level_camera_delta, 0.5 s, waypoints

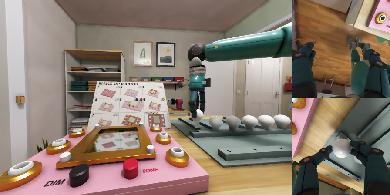R 201 73 389, 0 100 0, 67 0 74, 40, tips 0 -29 145, 12 29 146, -12 29 146. L -358 -44 14, 0 100 0, 94 0 34, 126, tips 0 75 145, 12 -74 147, -12 -74 147. Base. Head -20 2. Camera 174, 0 3 100, 100 0 0

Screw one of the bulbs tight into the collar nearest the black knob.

R415456454500463500485t500512497i500490498m500490498 L500500500 B500500500
